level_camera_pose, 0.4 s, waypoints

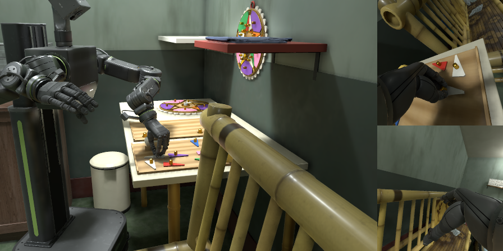R -225 179 691, 72 69 -8, 45 -54 -71, 81, tips 13 -10 103, 18 89 104, 3 90 105, -11 90 102, -24 88 86. L -107 411 1037, 0 100 0, -78 0 63, 6, tips 13 -28 104, 21 -45 106, 5 -47 105, -8 -34 56, -17 -33 50. Base. Camera 437, 0 29 96, 100 -1 0
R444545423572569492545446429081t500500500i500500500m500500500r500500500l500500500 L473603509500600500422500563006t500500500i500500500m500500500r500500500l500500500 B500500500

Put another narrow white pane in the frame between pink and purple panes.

L473601510500600500422500563000t500497499i499502499m500501500r500500497l500500498
